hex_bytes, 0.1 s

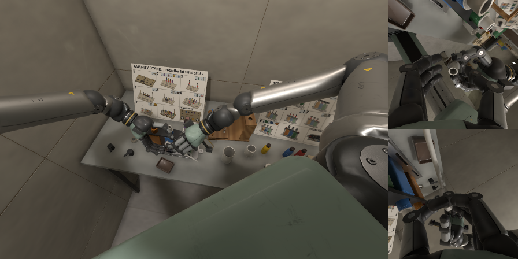R -84 535 284, -80 56 -23, -5 -44 -89, 12, tips 0 -31 145, 23 -22 100, 0 -1 137, -23 4 144. L -111 529 303, 76 56 -31, 64 -62 45, 44, tips 0 31 145, 23 -30 147, 0 -30 147, -23 -30 146. Base. Head -26 55. Camera 742, 0 82 57, 100 0 0

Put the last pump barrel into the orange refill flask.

800800800800800800FFF800800800800800800800800800800800800800800800800800800BE880080D80D8008008008007F380D800800800800800800800800
